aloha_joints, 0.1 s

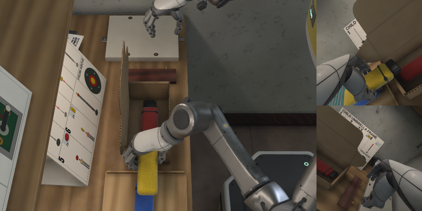R joints 8 37 -27 136 13 -93 45, 499 -254 927, 0 0 -100, 100 1 0, 58, tips 13 14 134, 25 88 135, 6 88 135, -11 89 131. L joints 17 33 -47 117 3 -82 59, 546 165 839, 1 0 -100, -100 -2 -1, 49, tips 13 -18 134, 25 -83 136, 6 -84 135, -11 -83 132. Torso joints 794. Base. Camera 500 921 1993, 1 -63 -77, -100 -1 -1
[0.295, 0.567, -0.817, 2.050, 0.050, -1.429, 1.033, 0.47, 0.013, -0.018, 0.134, 0.025, -0.083, 0.136, 0.006, -0.084, 0.135, -0.011, -0.083, 0.132, 0.141, 0.640, -0.479, 2.369, 0.221, -1.616, 0.782, 0.56, 0.013, 0.014, 0.134, 0.025, 0.088, 0.135, 0.006, 0.088, 0.135, -0.011, 0.089, 0.131, 0.794, 0.000, 0.000, 0.000]

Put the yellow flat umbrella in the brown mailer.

[0.350, 0.463, -0.891, 2.002, -0.003, -1.493, 1.074, 0.33, 0.014, -0.039, 0.130, 0.024, -0.070, 0.133, 0.006, -0.077, 0.134, -0.011, -0.080, 0.131, 0.139, 0.640, -0.479, 2.371, 0.220, -1.615, 0.782, 0.56, 0.013, 0.013, 0.134, 0.025, 0.089, 0.135, 0.006, 0.088, 0.135, -0.011, 0.089, 0.131, 0.795, 0.000, 0.000, 0.000]
